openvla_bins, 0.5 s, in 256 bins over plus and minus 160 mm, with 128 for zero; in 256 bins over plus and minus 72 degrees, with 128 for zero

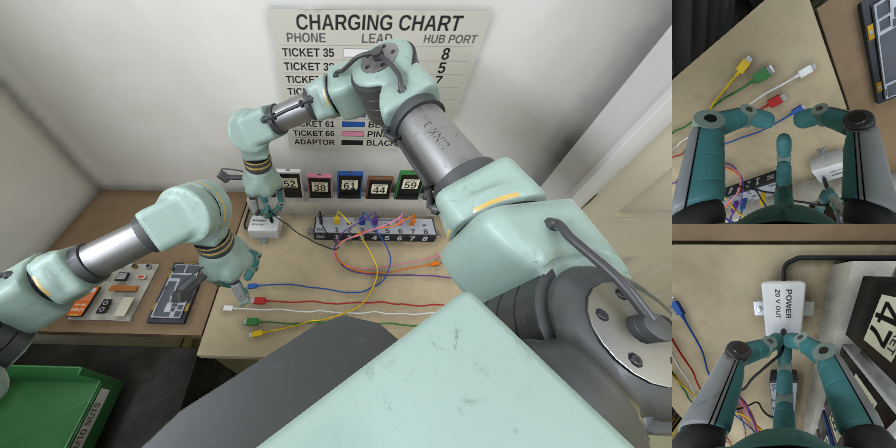R -179 -33 698, -4 64 76, 52 -64 57, 0, tips 0 -9 147, 7 4 148, -6 4 147. L -201 132 557, 0 64 77, -100 -3 2, 24, tips 0 20 132, 17 -10 132, -17 -10 133. Base. Head -33 50. Camera 598, 0 -64 -77

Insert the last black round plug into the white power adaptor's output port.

128 130 130 128 128 128 13 128 129 128 127 128 127 129 128 127 128 128 128 128 128 128 43 128 128 128 128 128 128 128 128 128 128 128 128 128 128
